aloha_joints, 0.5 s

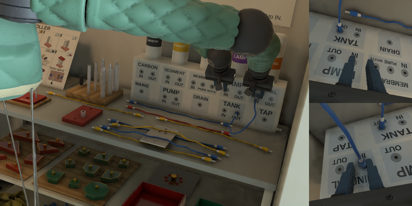R joints 86 33 -110 74 85 -28 11, 1043 -165 1010, 53 36 -77, -57 82 0, 23. L joints 93 5 -120 77 -120 77 -61, 931 -67 1018, 53 37 -76, -58 82 0, 23. Torso joints 858. Base. Camera -171 -1197 1535, 53 77 -37, 84 -53 9
[1.623, 0.089, -2.095, 1.351, -2.098, 1.344, -1.058, 0.20, 1.508, 0.581, -1.917, 1.286, 1.482, -0.495, 0.200, 0.21, 0.858, 0.000, 0.000, 0.000]

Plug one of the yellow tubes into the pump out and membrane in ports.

[1.625, 0.099, -2.072, 1.427, -2.022, 1.521, -0.841, 0.20, 1.572, 0.680, -1.978, 1.462, 1.094, -0.567, 0.780, 0.21, 0.858, 0.000, 0.000, 0.000]
